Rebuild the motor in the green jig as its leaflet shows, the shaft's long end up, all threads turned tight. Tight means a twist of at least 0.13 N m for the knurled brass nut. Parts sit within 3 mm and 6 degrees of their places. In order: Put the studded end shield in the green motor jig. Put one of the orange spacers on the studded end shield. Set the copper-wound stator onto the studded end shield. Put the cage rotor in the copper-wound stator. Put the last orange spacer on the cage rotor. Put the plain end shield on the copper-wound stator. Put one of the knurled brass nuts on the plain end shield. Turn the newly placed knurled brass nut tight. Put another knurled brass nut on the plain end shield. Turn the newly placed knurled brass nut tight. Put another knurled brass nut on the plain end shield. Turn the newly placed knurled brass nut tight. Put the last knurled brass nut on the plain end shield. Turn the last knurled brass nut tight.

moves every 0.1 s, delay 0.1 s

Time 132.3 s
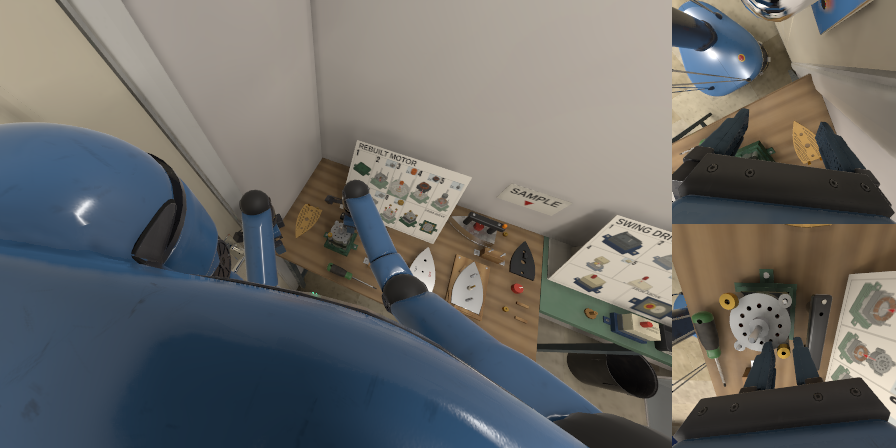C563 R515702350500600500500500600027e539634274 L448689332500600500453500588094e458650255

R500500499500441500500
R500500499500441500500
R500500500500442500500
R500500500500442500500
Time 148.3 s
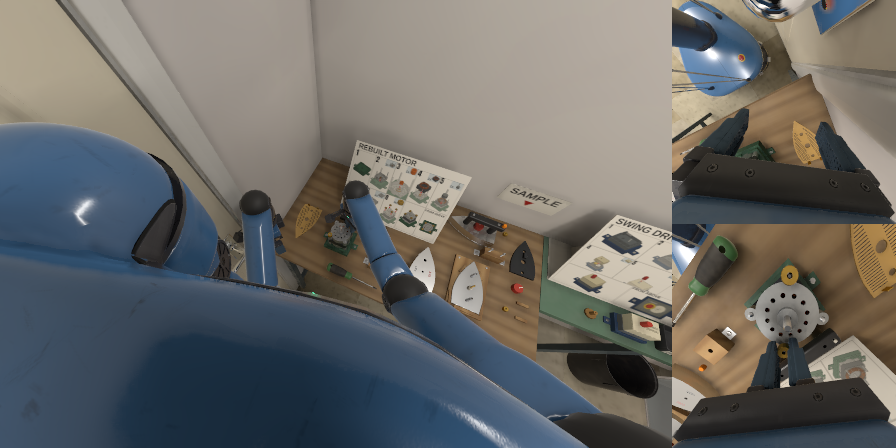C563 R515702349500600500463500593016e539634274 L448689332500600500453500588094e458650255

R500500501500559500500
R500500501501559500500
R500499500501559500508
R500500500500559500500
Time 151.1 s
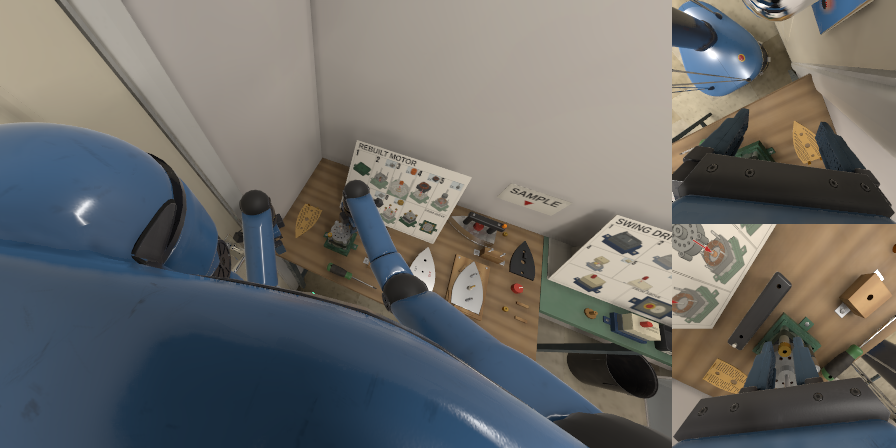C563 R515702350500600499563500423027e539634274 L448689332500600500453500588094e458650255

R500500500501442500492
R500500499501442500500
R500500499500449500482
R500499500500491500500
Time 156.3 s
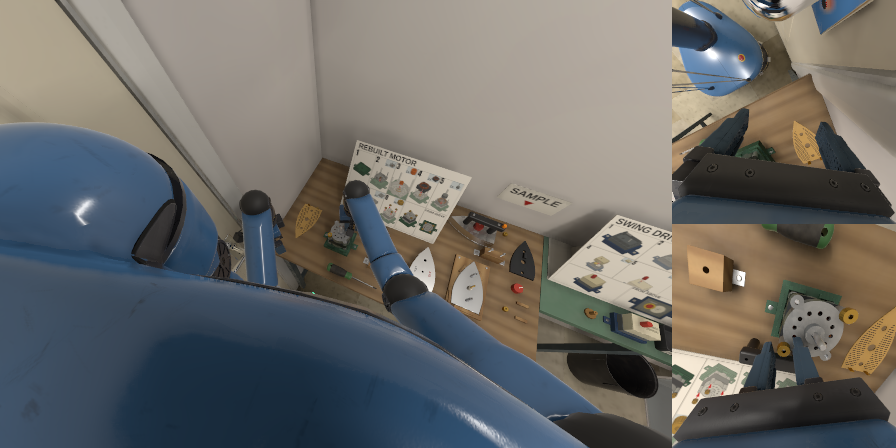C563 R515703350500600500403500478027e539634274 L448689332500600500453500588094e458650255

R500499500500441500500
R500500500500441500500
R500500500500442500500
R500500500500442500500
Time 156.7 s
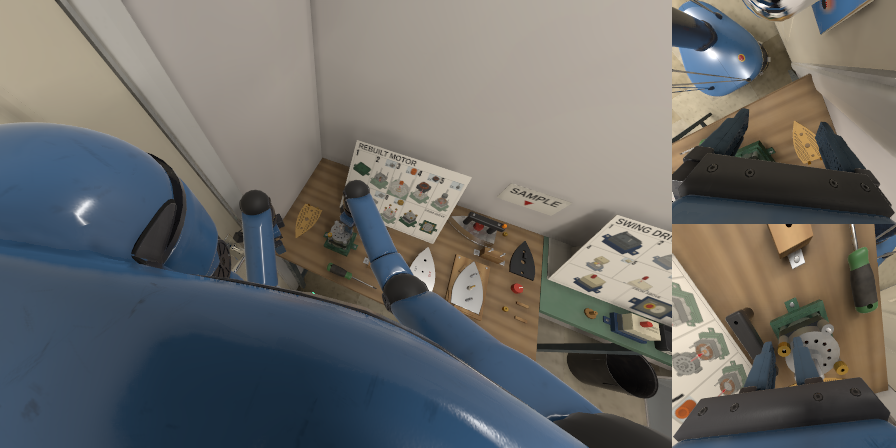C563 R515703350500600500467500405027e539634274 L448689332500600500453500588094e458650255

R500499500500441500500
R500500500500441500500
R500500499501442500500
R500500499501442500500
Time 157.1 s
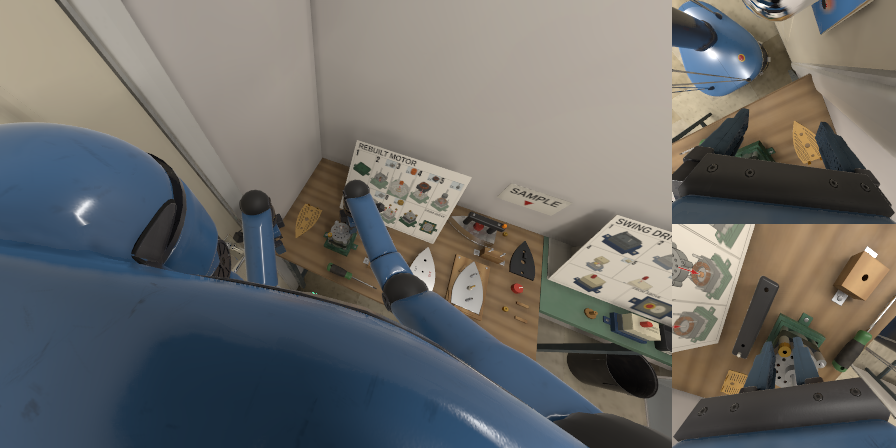C563 R515703350500600500544500410027e539634274 L448689332500600500453500588094e458650255

R500500500500441500500
R500499500500441500492
R500499500500441500500
R500500500500450500482
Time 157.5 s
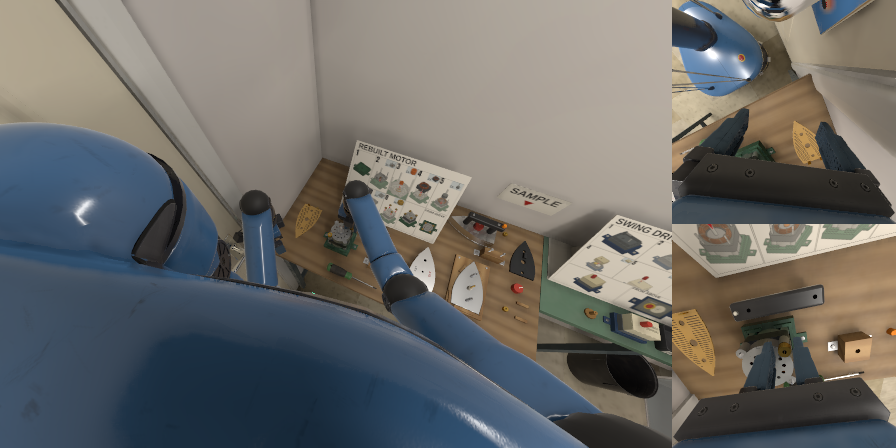C563 R515703349500600500598500479021e539634274 L448689332500600500453500588094e458650255

R500500500500491500500
R500500500500535500500
R500500500500555500500
R499500500500559500500
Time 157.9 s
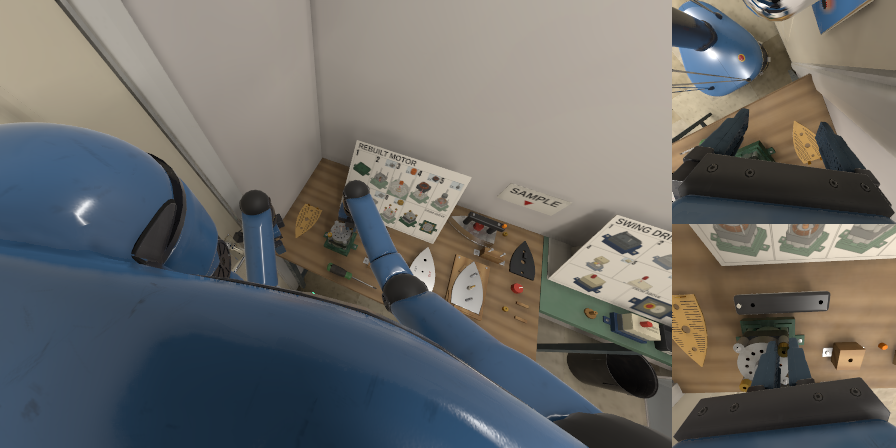C563 R515703350500600500587500451016e539634274 L448689332500600500453500588094e458650255

R499500500500559500504
R499500500500559500500
R499500500500558500500
R499500500500558500500
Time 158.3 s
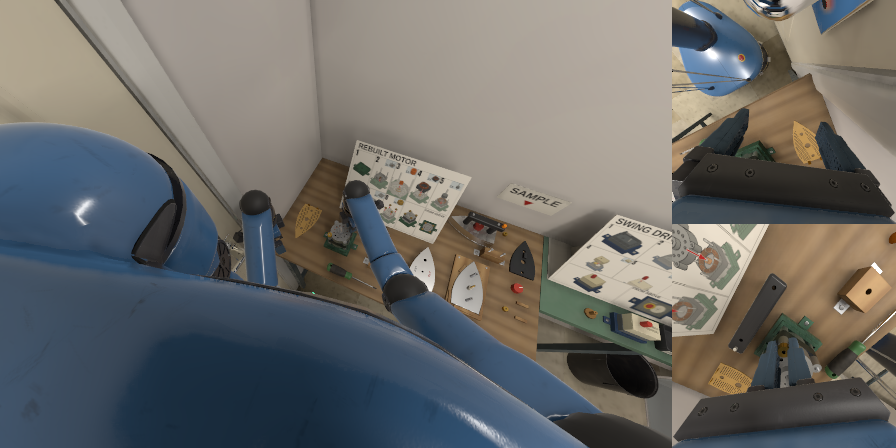C563 R515703350500600500516500401016e539634274 L448689332500600500453500588094e458650255

R499500500500559500500
R499500500500559500500
R499500500500558500500
R499500501500558500500
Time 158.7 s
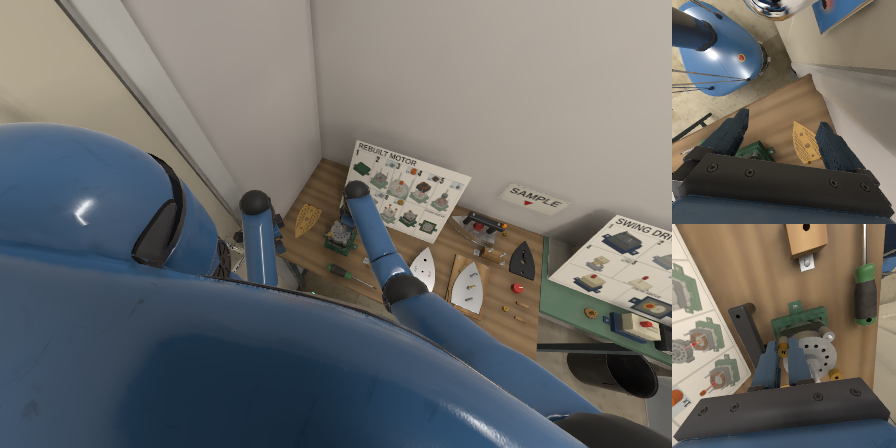C563 R515703350500600500433500426016e539634274 L448689332500600500453500588094e458650255

R499500501500559500500
R499500501500555500500
R499500501500534500500
hold
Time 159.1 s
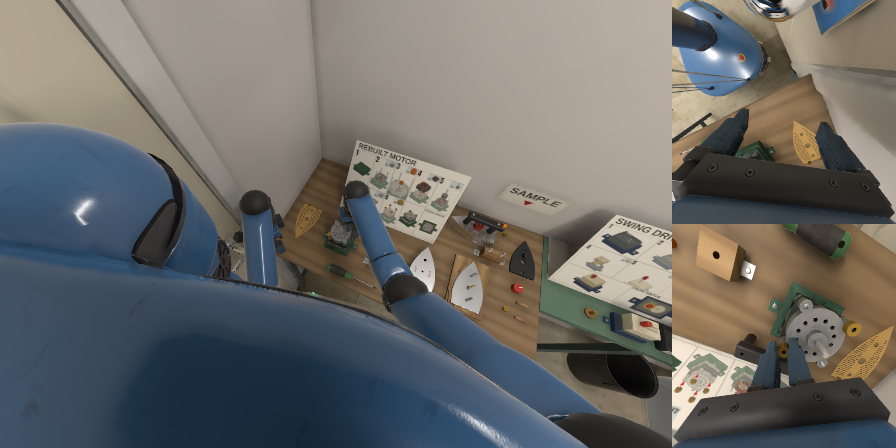C563 R515703350500600500400500490016e539634274 L448689332500600500453500588094e458650255

hold
hold
R499500501500515500500
R499500501500530500500
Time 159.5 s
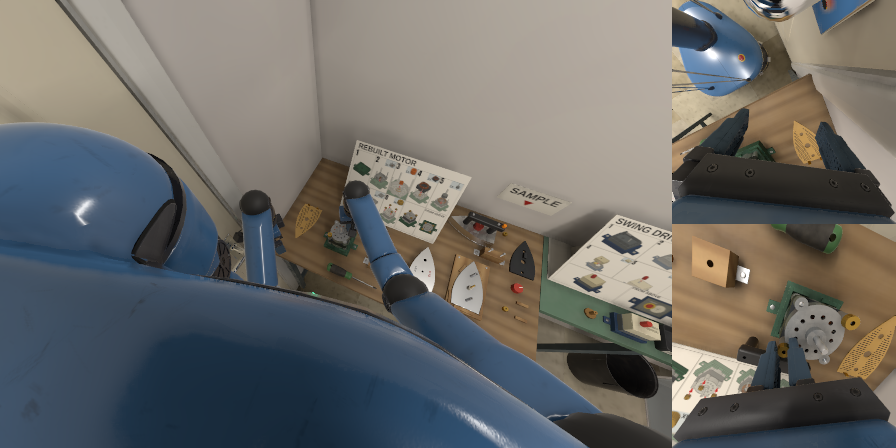C563 R515703350500600500400500501016e539634274 L448689332500600500453500588094e458650255

R499500501500535500500
R499500501500536500500
R500500501500536500500
R500500501500535500500
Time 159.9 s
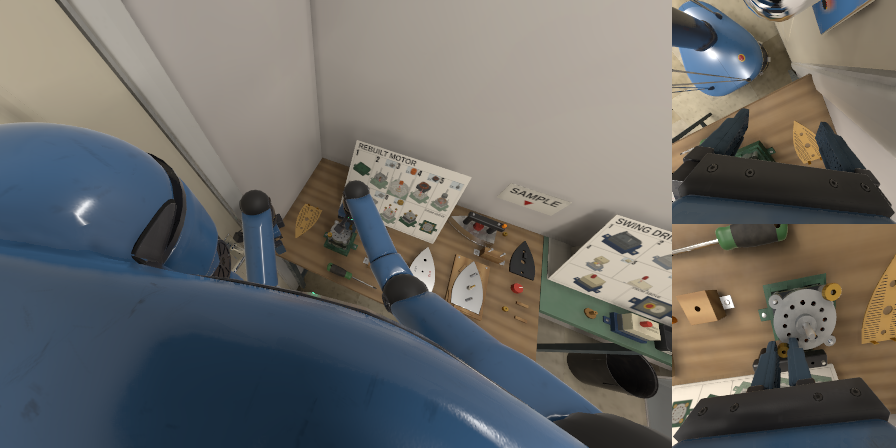C563 R515703350500600500419500558016e539634274 L448689332500600500453500588094e458650255

R500500501500535500500
R499500501500536500500
R499500501501537500500
R499500501501536500500
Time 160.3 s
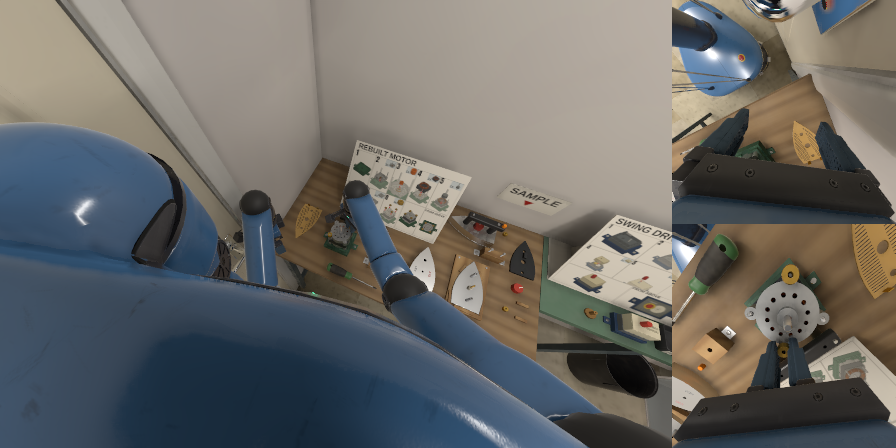C563 R515703350500600500461500592016e538634274 L448689332500600500453500588094e458650255

R499500500500536500500
R500500500500537500500
R500500501500537500500
R500500501501534500500
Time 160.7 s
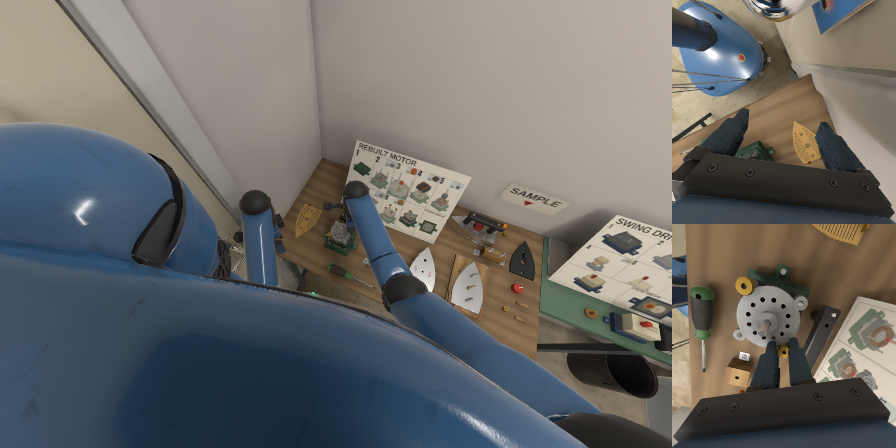C563 R515703349500600500508500600017e539634274 L448689332500600500453500588094e458650255

R500500501501521500490
hold
hold
hold
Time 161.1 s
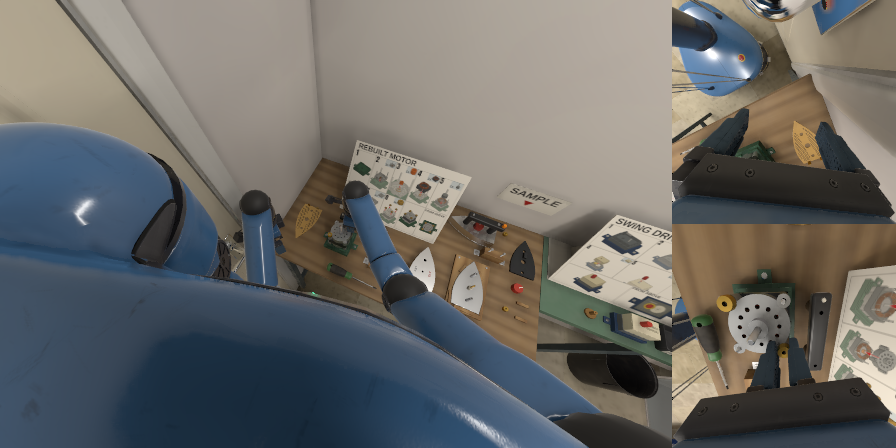C563 R515703350500600500526500597016e539634274 L448689332500600500453500588094e458650255

hold
hold
R500500500500511500500
R500500500500522500500
R500500500500525500500
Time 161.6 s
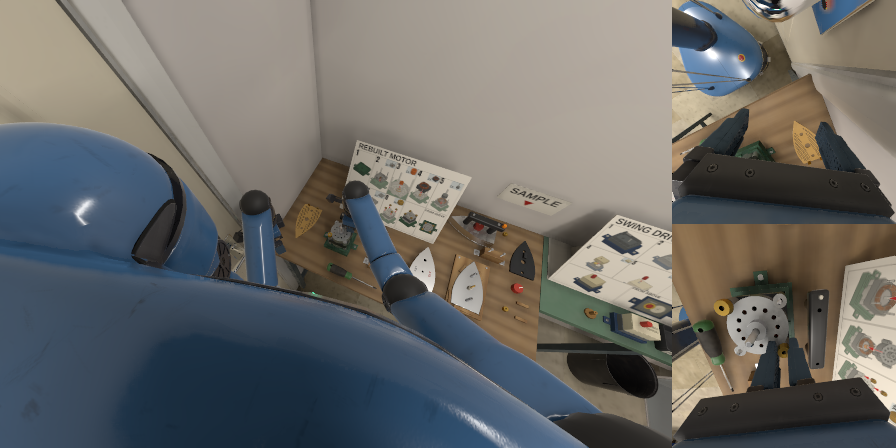C563 R515703350500600500541500591016e539634274 L448689332500600500453500588094e458650255

R500500500500524500500
R500500500500515500504
R500500500500506500500
hold
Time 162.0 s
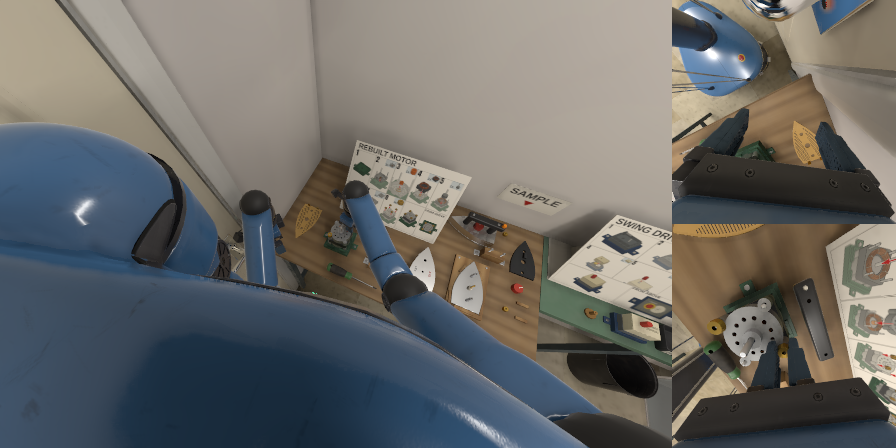C563 R515703350500600500560500580016e539634274 L448689332500600500453500588094e458650255

hold
hold
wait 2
R500500500500511500500
R500500500500522500500
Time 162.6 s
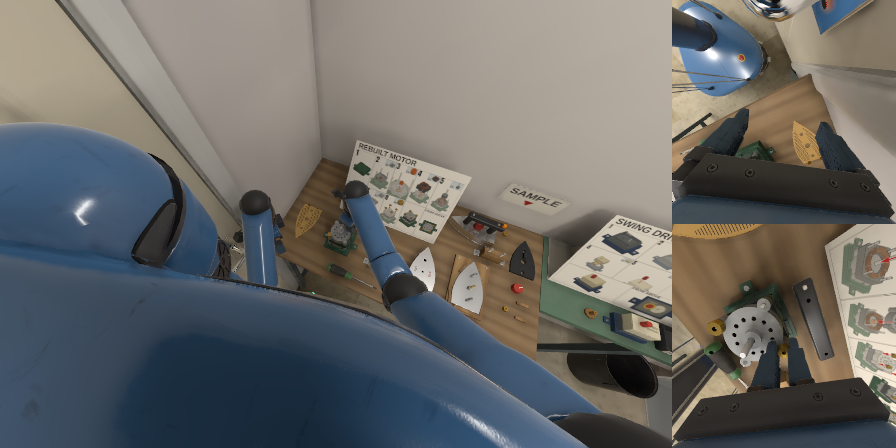C563 R515703350500600500562500578016e539634274 L448689332500600500453500588094e458650255

R501500500500526500500
R501500500500525500500
R500500500501515500500
R500500500501505500500
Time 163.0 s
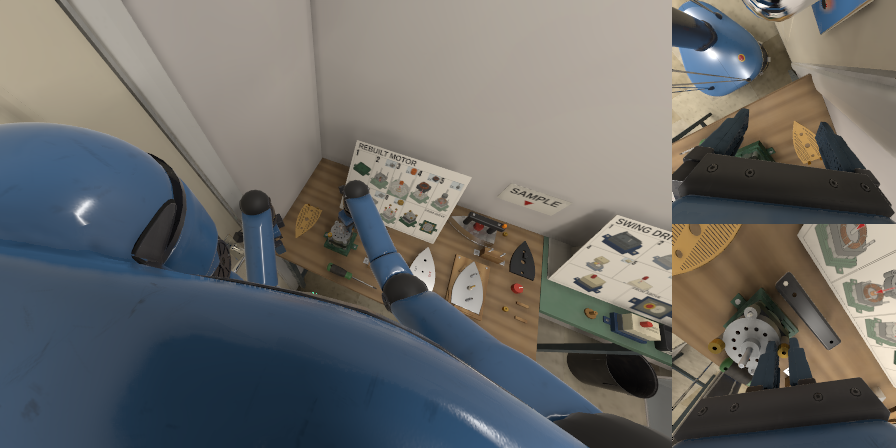C563 R515703350500600500586500552017e539634274 L448689332500600500453500588094e458650255

R500500500500501500500
hold
R500500500500500500510
hold
hold
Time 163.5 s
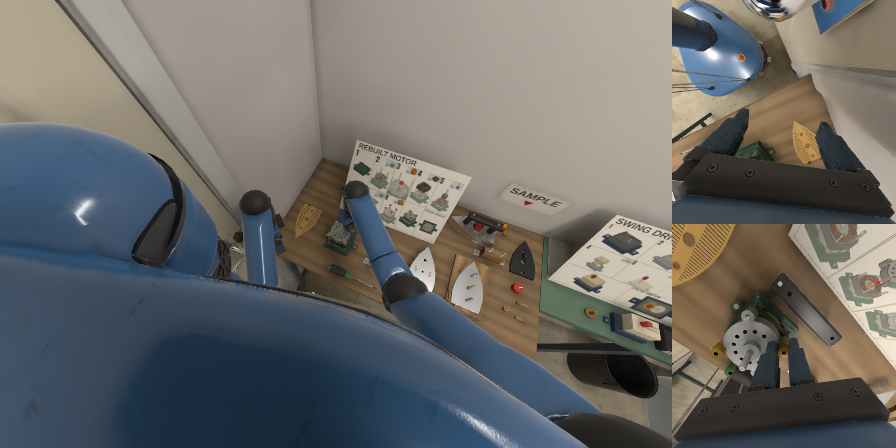C563 R515703350500600500587500550017e539634274 L448689332500600500453500588094e458650255

hold
hold
hold
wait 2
R500489499
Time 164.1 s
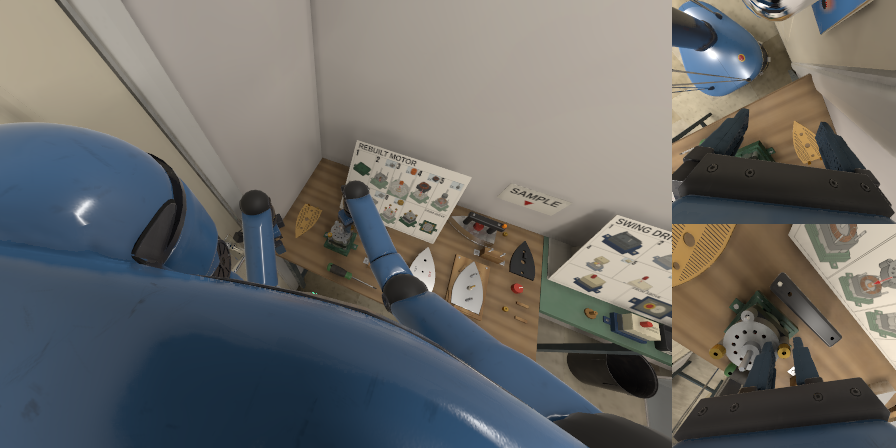C563 R515703350500600500587500550027e539634274 L448689332500600500453500588094e458650255

R500478499
R501466499500498500500
R507459497500495500500
R525468488500492500500
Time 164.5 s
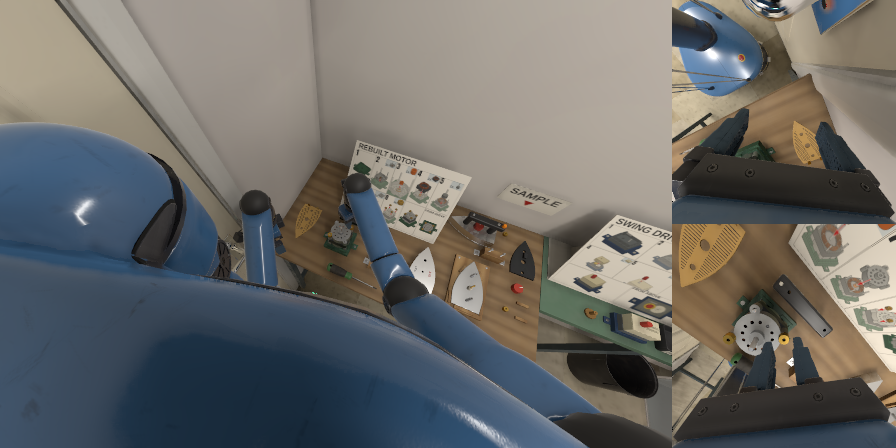C563 R517689349500600501585499553027e540635272 L448689332500600500453500588094e458650255

R543483477499490500509
R552496472499489500500
R555503472499490500500
R555506471499491500500
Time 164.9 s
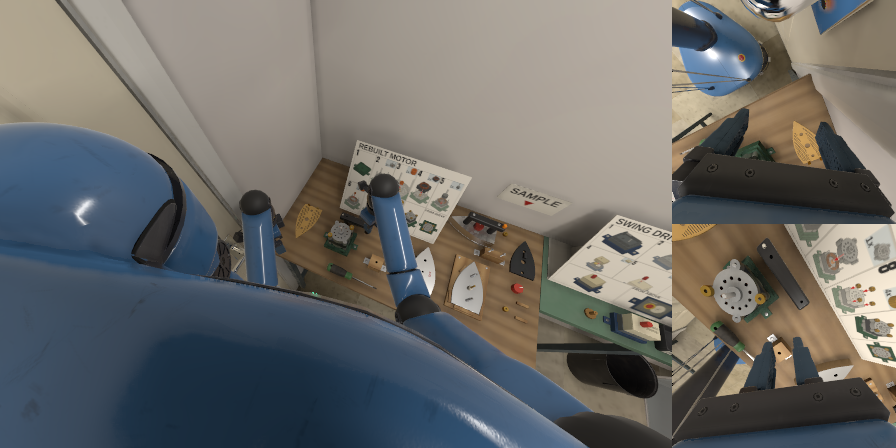C563 R537685338500600500576500565027e549643261 L448689332500600500453500588094e458650255

R555507471500492499500
R555507471500493499500
R554506472499493499500
R554506472499494499500
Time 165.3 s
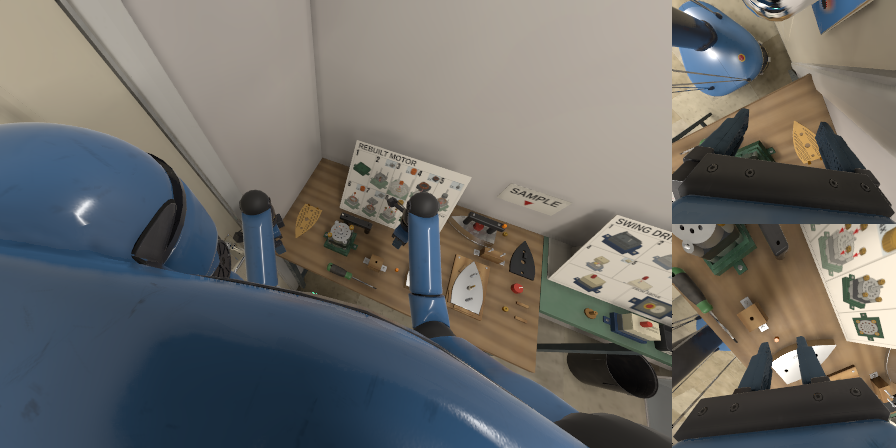C563 R561687326500600500568500574036e556648248 L448689332500600500453500588094e458650255

R555507472500495500500
R555507471500496500500
R555506471499496499500
R555506472499497499500
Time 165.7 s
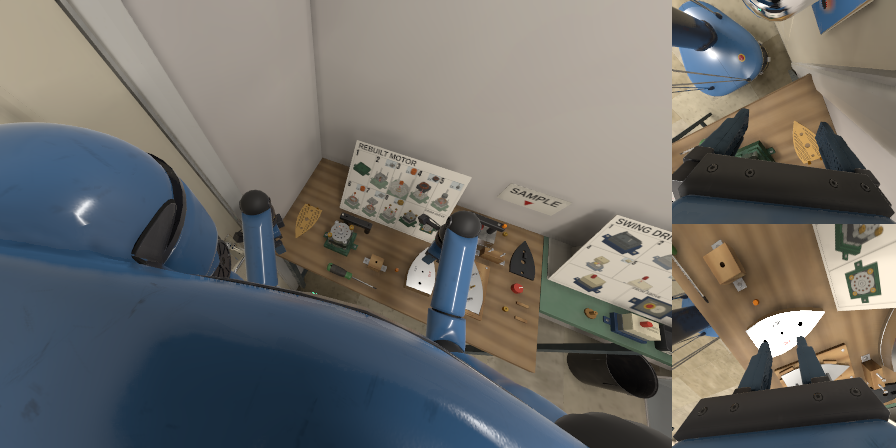C563 R585690313499600500562500578036e560649240 L448689332500600500453500588094e458650255

R555506472500497499500
R555506472500497499500
R555506472500497499500
R555506472500497499500
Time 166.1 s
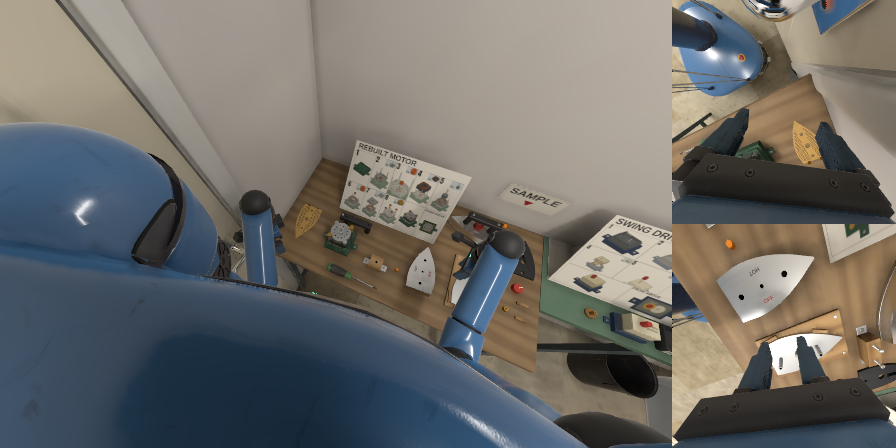C563 R609693301499600501559500581036e564650237 L448689332500600500453500588094e458650255

R555506471499497499500
R555507471499496499500
R555507472500495499500
R555510472500494499500
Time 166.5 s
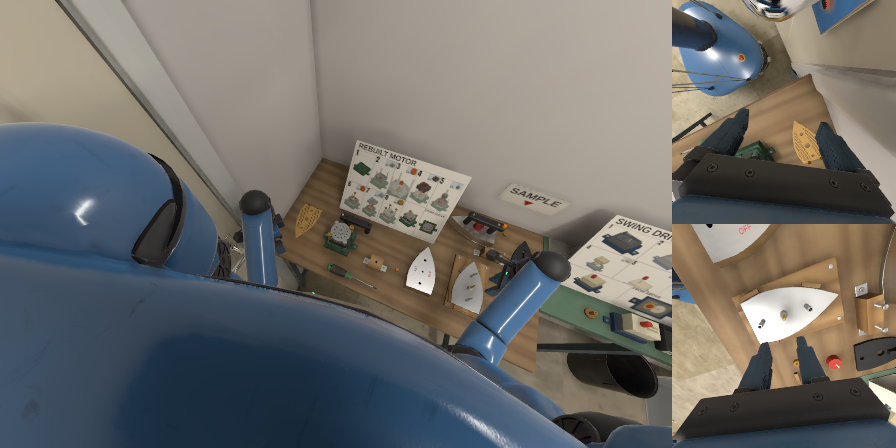C563 R633696289499600501554500584036e572648238 L448689332500600500453500588094e458650255

R552515474499493499500
R541522479499492499500
R529527485500492499500
R517525492500493499500
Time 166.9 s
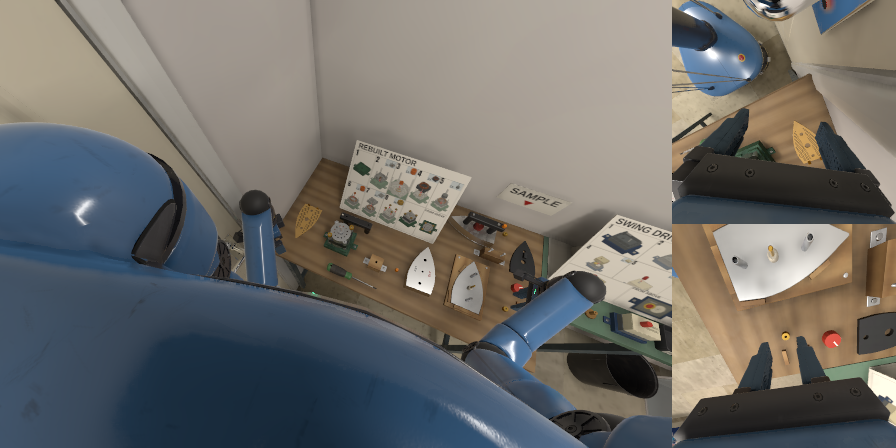C563 R651705279500600500544500590036e582645239 L448689332500600500453500588094e458650255

R507519497500494500500
R502510499
R500503500500499499500
hold
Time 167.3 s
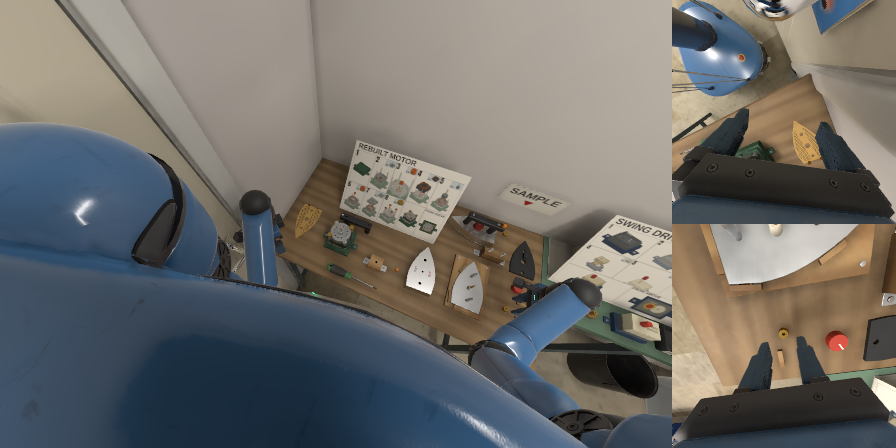C563 R653710278500600500539500592036e584645239 L448689332500600500453500588094e458650255

hold
R500507500
R499514499
R499520500499500500500
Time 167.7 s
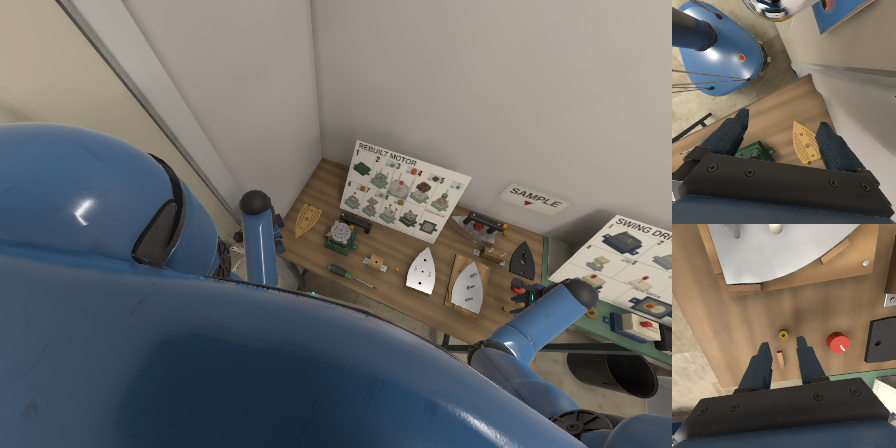C563 R653713278500600500539500592036e584645239 L448689332500600500453500588094e458650255

R500523500
R500521500
R500517499
R500511500
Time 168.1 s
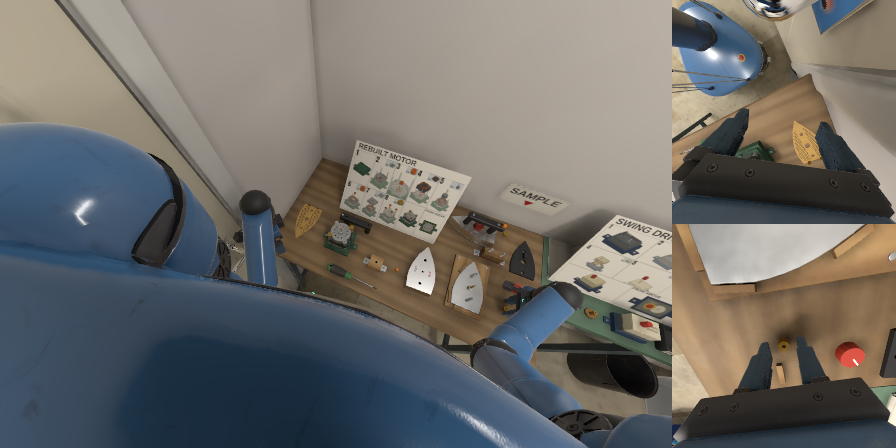C563 R653723278500600499539501592036e585644241 L448689332500600500453500588094e458650255

R500506500
hold
hold
R500500500500500500472
hold
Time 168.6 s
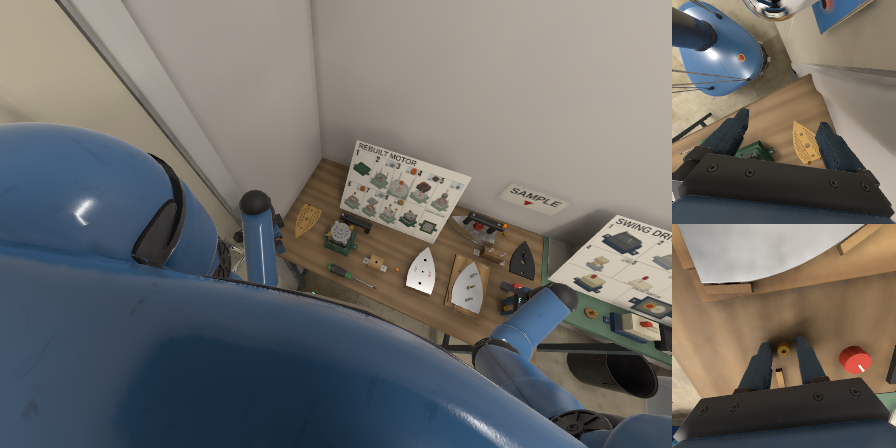C563 R653724278500600499539501592036e586644241 L448689332500600500453500588094e458650255

hold
hold
hold
hold
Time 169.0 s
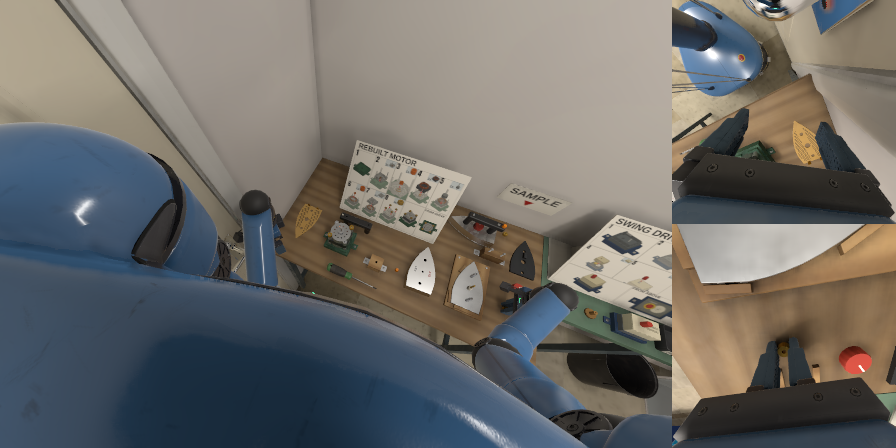C563 R653724278500600499539501592016e586644241 L448689332500600500453500588094e458650255

hold
hold
R500490500
R500478500
R500467500501499500500
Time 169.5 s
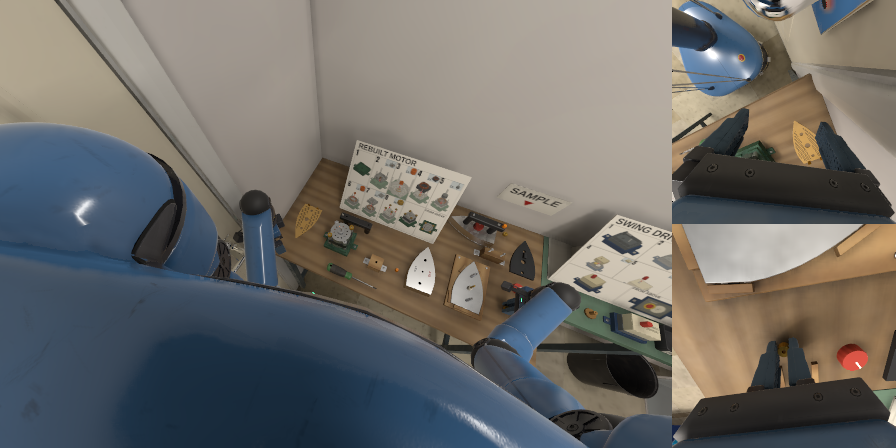C563 R653720278500600500539500592016e584644240 L448689332500600500453500588094e458650255

R497458501501495500500
R486454505500479501500
R473455510499461501500
R460467515499452500500
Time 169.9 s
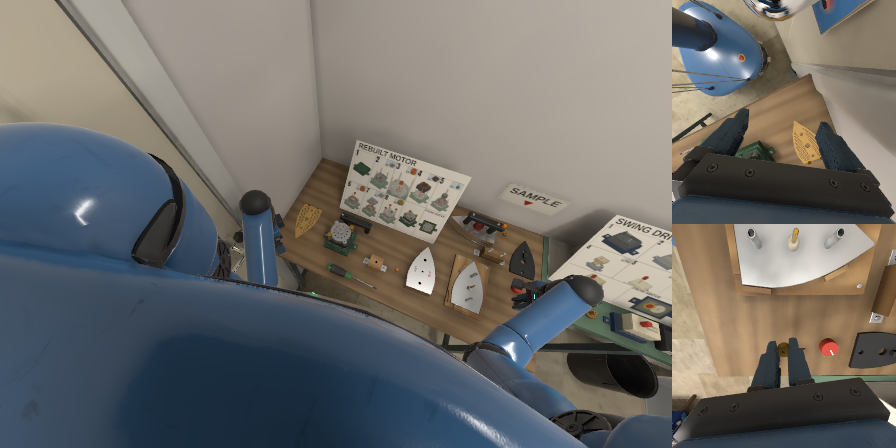C563 R645698282501600500499500600016e579646238 L448689332500600500453500588094e458650255

R450480520500448500500
R446489521500447501500
R446493521499446501500
R447495521499446501500
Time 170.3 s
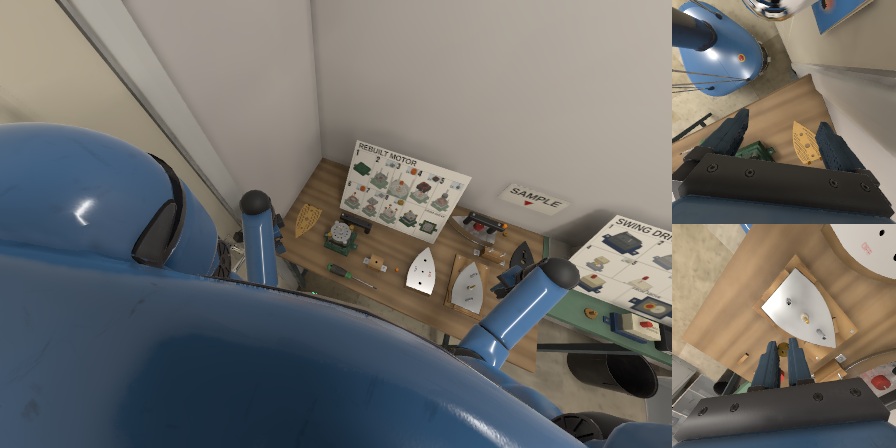C563 R625694290501600500434501575016e567649235 L448689332500600500453500588094e458650255

R448496521500446501500
R449496520500446501500
R449495520500447501500
R449495520500447501500
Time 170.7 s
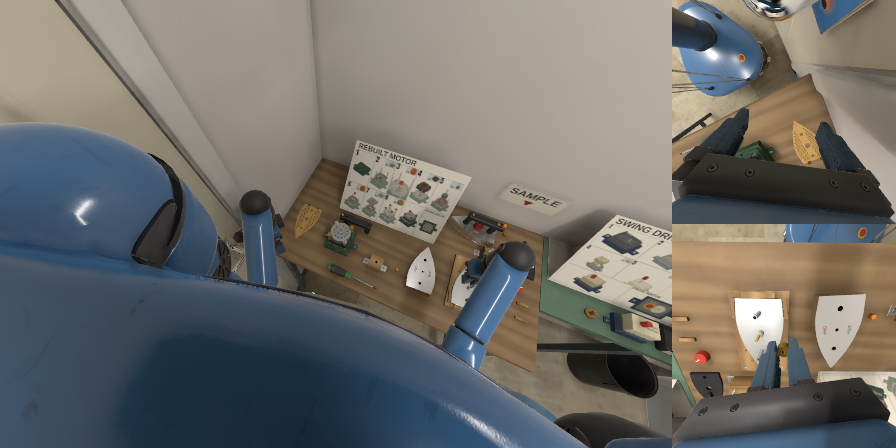C563 R602691299501600500400501504016e560650233 L448689332500600500453500588094e458650255

R449496520500446501500
R450496520500446501500
R450495520500446501500
R450495520500447501500
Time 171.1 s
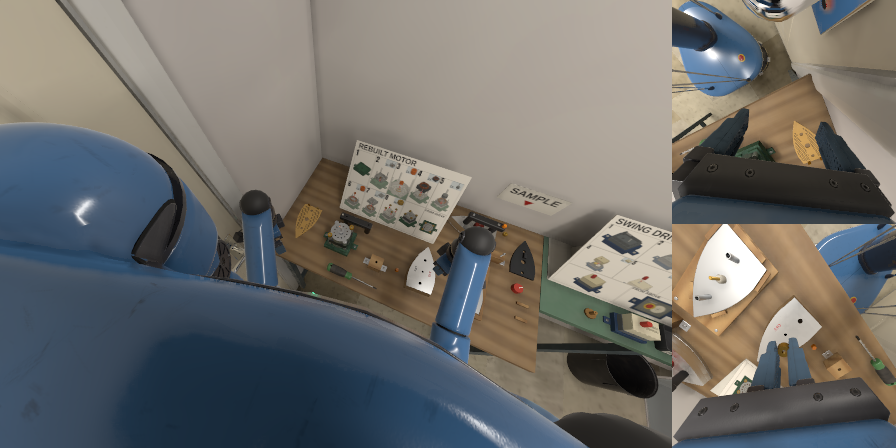C563 R580689307500600500429500430016e558650233 L448689332500600500453500588094e458650255

R449495520500447500500
R448495520501446501500
R448495521500446501500
R448495521500446501500
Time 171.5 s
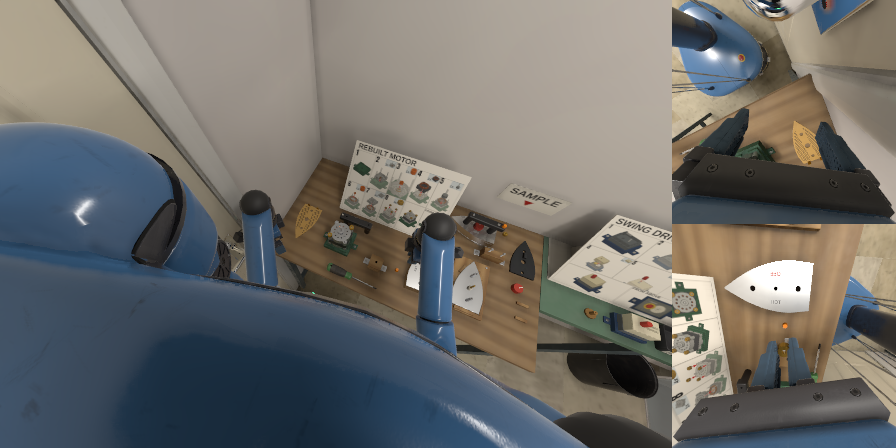C563 R558687316501600500502500400016e555650239 L448689332500600500453500588094e458650255

R447495521500446501500
R446495521500447501500
R445494522500447500500
R444494522500446500500
